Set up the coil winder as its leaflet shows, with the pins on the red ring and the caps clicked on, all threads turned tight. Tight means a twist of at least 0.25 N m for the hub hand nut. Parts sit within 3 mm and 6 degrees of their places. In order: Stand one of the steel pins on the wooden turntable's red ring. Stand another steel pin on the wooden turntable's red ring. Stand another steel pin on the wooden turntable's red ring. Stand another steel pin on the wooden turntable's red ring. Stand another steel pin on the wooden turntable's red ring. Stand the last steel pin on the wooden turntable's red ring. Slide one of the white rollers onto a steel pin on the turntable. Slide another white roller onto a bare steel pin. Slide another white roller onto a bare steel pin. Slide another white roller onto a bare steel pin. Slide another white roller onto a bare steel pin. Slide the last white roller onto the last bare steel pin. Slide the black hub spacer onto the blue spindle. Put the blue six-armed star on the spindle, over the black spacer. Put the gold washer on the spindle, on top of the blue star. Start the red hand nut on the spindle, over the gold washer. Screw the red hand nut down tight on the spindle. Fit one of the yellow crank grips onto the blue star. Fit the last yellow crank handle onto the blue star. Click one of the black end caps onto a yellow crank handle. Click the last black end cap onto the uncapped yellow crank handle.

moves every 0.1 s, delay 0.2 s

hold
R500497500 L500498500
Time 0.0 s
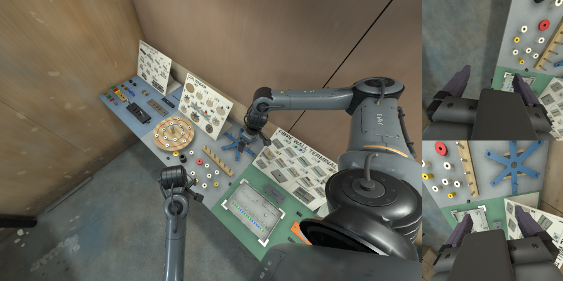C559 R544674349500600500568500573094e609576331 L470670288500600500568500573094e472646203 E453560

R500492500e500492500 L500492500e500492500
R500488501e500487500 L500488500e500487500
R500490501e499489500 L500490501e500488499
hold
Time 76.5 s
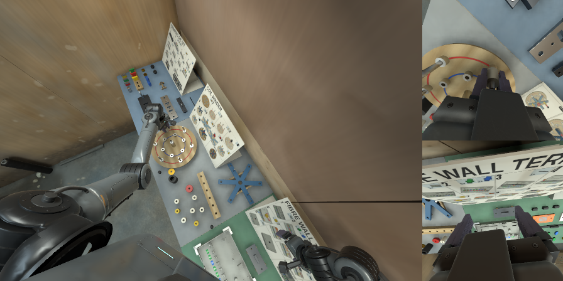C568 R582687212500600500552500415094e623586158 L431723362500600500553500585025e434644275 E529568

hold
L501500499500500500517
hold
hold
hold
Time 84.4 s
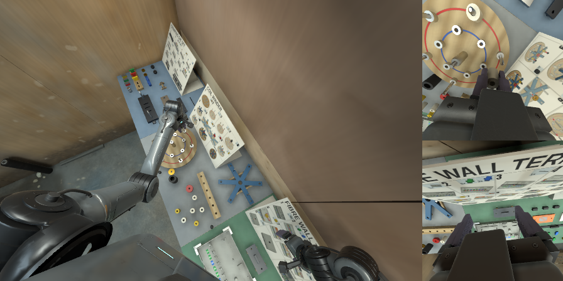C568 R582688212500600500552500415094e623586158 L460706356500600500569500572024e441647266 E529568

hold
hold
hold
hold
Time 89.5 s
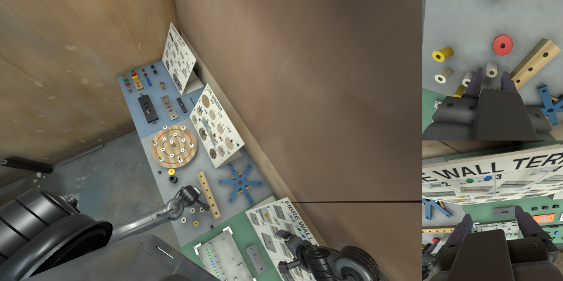C568 R582688212500600500552500415094e623586158 L480729259500600501569500572042e406642219 E529568

L500500500
L500505500
L500515500
L500522499
L501522499
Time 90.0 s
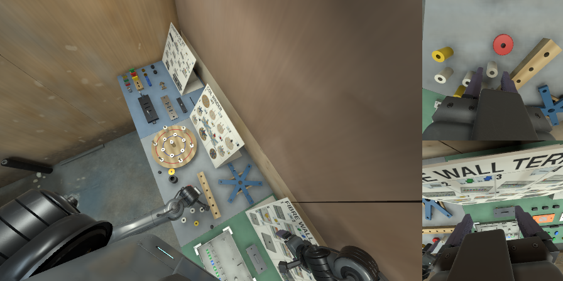C568 R582688212500600500552500415094e623586158 L480730259500600501569500572042e407643219 E529568

L500515500
L500506500
L500501500
hold
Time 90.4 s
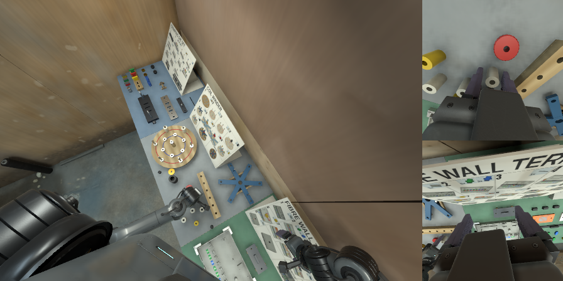C568 R582688212500600500552500415094e623586158 L480739259500600500569500572042e411644218 E529568

L500500500500500500460
L500500500500500500460
L500500500500500500460
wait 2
L500500500500500500472
hold
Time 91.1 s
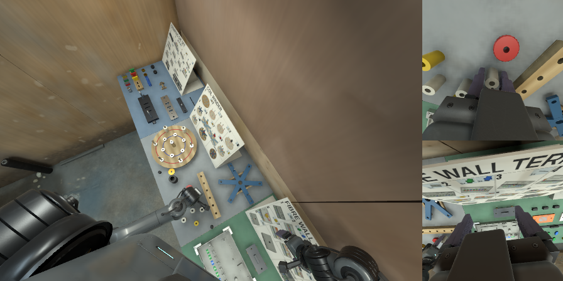C568 R582688212500600500552500415094e623586158 L480739259500600500569500572028e411644218 E529568

hold
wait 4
L498491501
L495481505
L486478517
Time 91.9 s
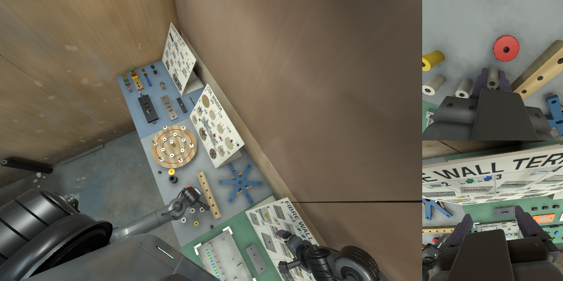C568 R582688212500600500552500415094e623586158 L480739259500600500569500572025e411644218 E529568

L477479530
L472480536
L471481536
L470481537
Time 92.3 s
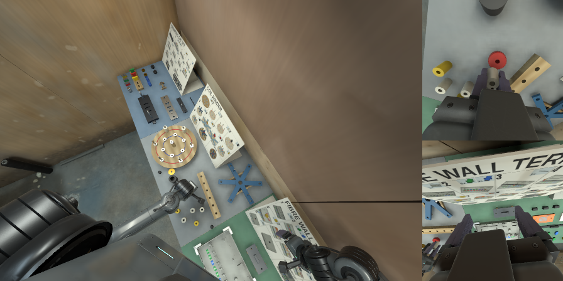C568 R582688212500600500552500415094e623586158 L473729269500600500569499572024e408642215 E529568

L469481538
L470481538
L471480537
L470480537
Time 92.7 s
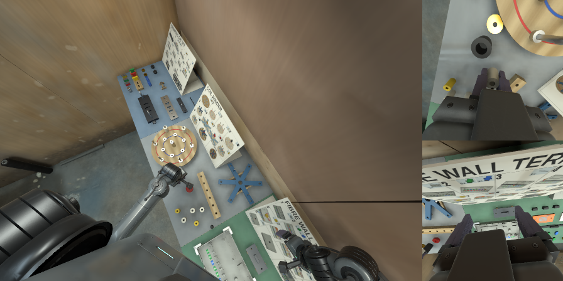C568 R582688212500600500552500415094e623586158 L459720285501600500569499572024e416641208 E529568

L469481537
L469483538
L470484538
L469487539
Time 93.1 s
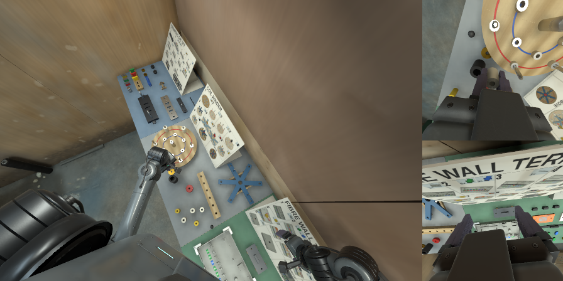C568 R582688212500600500552500415094e623586158 L446712301501600500569499572024e430645211 E529568

L468489540
L468493540
L468496540
L468499539
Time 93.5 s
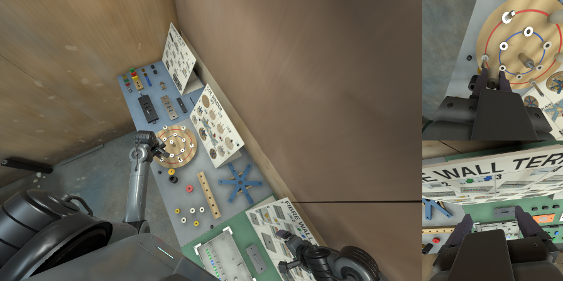C568 R582688212500600500552500415094e623586158 L432707318501600500569499572025e438649226 E529568

L470501537
L477502529
L485501519
L493501508
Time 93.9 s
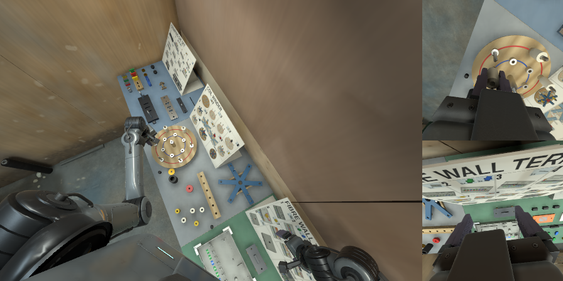C568 R582688212500600500552500415094e623586158 L419707335501600500569500572024e437651244 E529568

L498500502
L500500500
hold
hold
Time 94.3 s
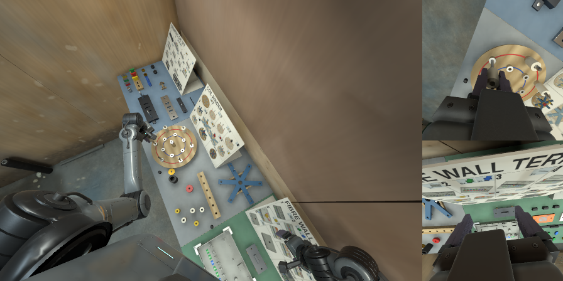C568 R582688212500600500552500415094e623586158 L416707338500600500569500572024e435650250 E529568

L500502500
L500505499
L500508499
L500510499
L500513500
L500518500
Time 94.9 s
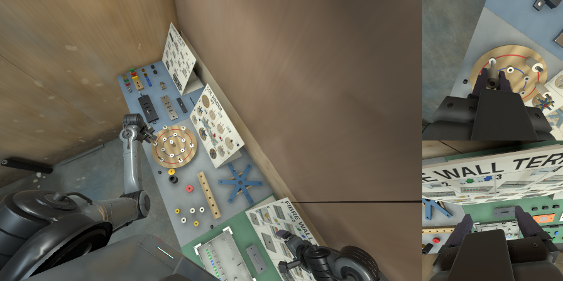C568 R582688212500600500552500415094e623586158 L416709338500600500569500572024e434650249 E529568

L500524500
L500527500
L500522500
L500514500
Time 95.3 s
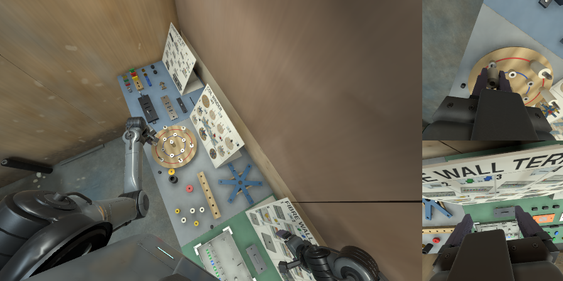C568 R582688212500600500552500415094e623586158 L416717338500600500569500572024e433650250 E529568

L500506500
hold
hold
hold
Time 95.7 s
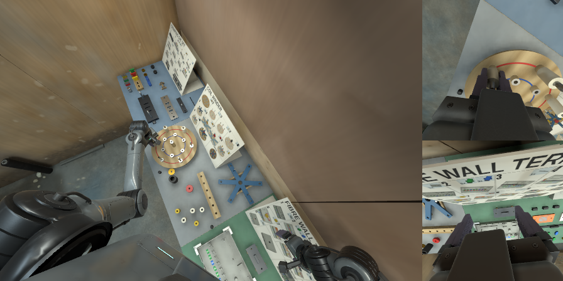C568 R582688212500600500552500415094e623586158 L416724338500600500569500572024e432650251 E529568

hold
L500501500500500500518
hold
hold
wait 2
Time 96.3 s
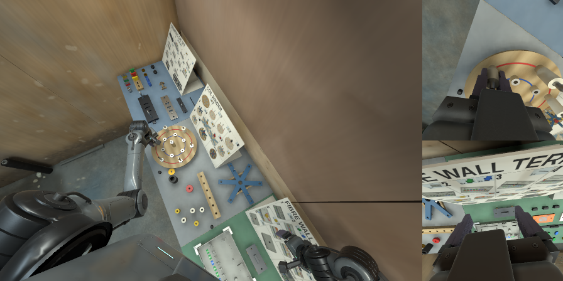C568 R582688212500600500552500415094e623586158 L416724338500600500569500572024e432650251 E529568

hold
L500495500
L500485500
L500473500
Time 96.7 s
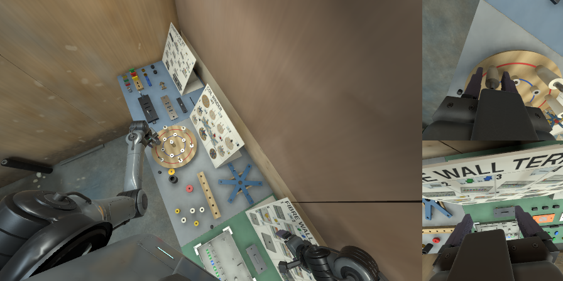C568 R582688212500600500552500415094e623586158 L416724338500600500569500572042e432650251 E529568

L500460500
L504457494
L512465483
L519482470499499500500e513502473
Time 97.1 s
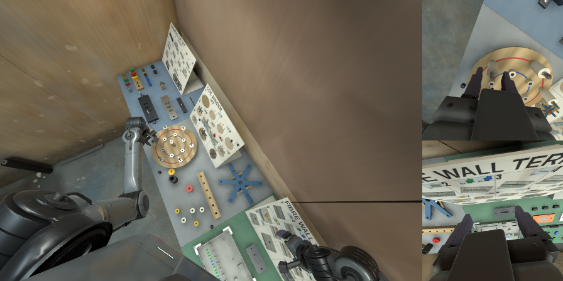C568 R582688212500600500552500415094e623586158 L416712338500600501569499572042e434650249 E529568

L524501462
L526514458499499500500
L527517457
L528516458500499500500
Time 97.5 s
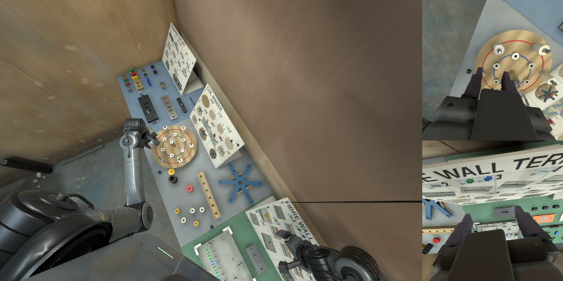C568 R582687212500600500552500415094e623586158 L423703327500600501569500573042e439651238 E529568

L528515458500498499500
L528514457500498499500
L528513457
L527513457500499500500
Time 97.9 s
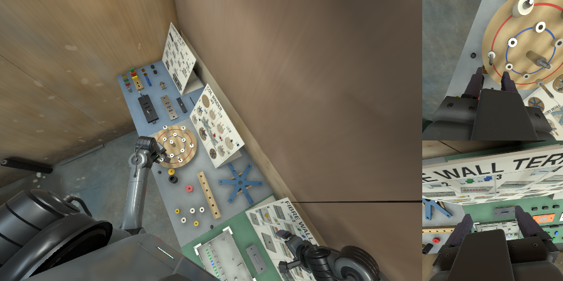C568 R582687212500600500552500415094e623586158 L435710308500600500567500574042e437647218 E529568

L527512458500498500500
L528512458
L529512457500499499500
L528512457500499499500
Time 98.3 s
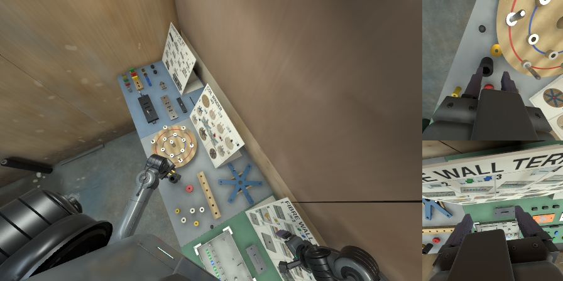C568 R582687212500600500552500415094e623586158 L448716289499600500565500576042e424641204 E529568

L528512457500499499500
L528512457499499499500e468495518
L529512456499498500500e475500524
L528511458e486504524
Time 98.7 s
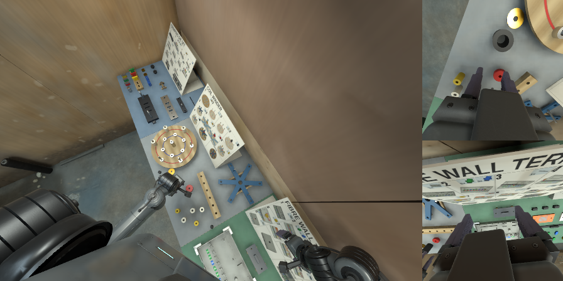C568 R582687212500600500552500415094e623586158 L460721270500600501564499577042e406636204 E529568

L528511457500499499500e496507521
L524510463e502507517
L517507473
L511504484500500500500
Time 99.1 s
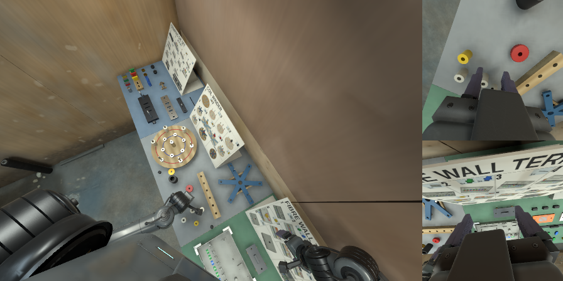C568 R582688212500600500552500415094e623586158 L473727251500600500562500578042e398638215 E529568

L505502492
hold
hold
L500511500
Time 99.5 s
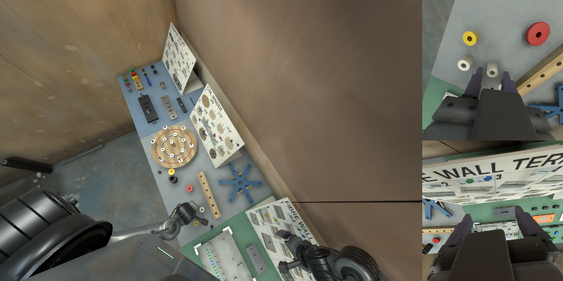C568 R582688212500600500552500415094e623586158 L478729243500600501562499578042e400640219 E529568

L501521500
L501522499
L500519500
L500511500
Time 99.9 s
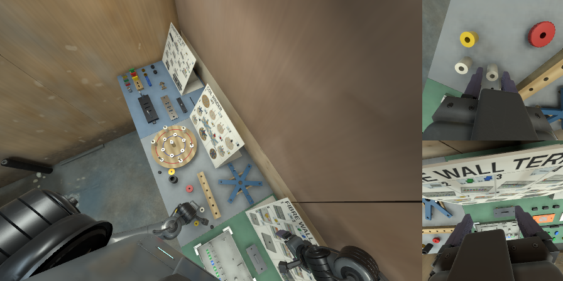C568 R582688212500600500552500415094e623586158 L478734242500600500562500578042e403640216 E529568

hold
L500500500
L500500500500499500460
L500500500499499500460
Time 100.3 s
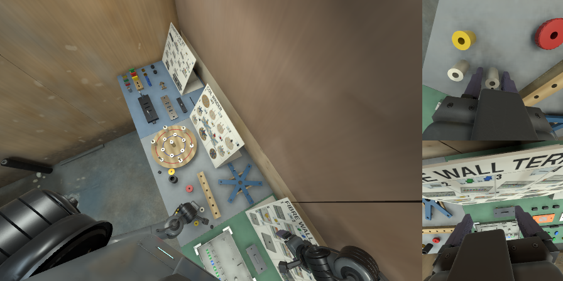C568 R582688212500600500552500415094e623586158 L478739242500600501562500578042e405640214 E529568

L500500500499500500460
L500500500500501500462
hold
hold
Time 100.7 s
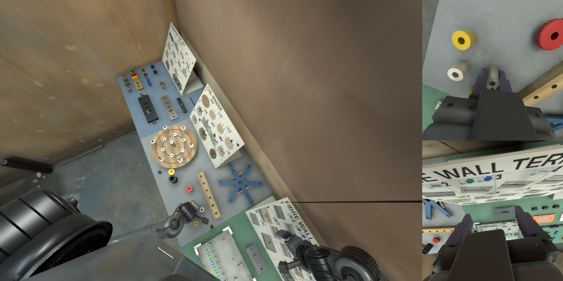C568 R582688212500600500552500415094e623586158 L478739242500600500562500579025e406640214 E529568

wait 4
L500490503
L499481508
L498480524
L498483540
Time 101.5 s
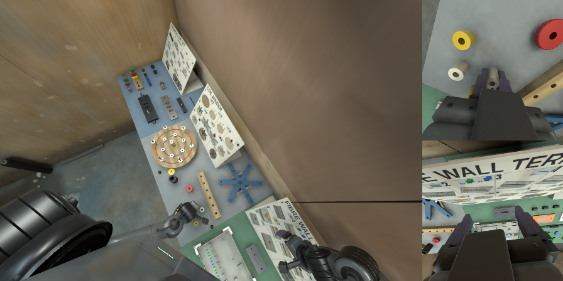C568 R582687212500600500552500415094e623586158 L478737243500600500562500578025e405640214 E529568

L499484548
L498484550
L498485550
L498485550
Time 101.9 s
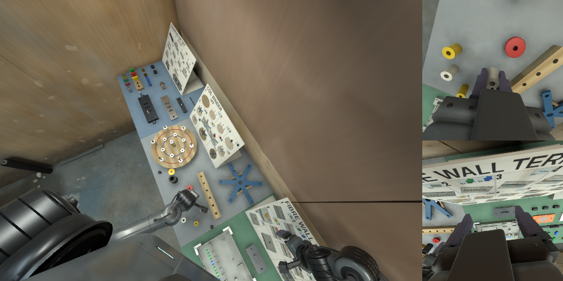C568 R582688212500600500552500415094e623586158 L477729258500600500562500578025e406641215 E529568

L498484550
L497484549
L497485549
L497485550
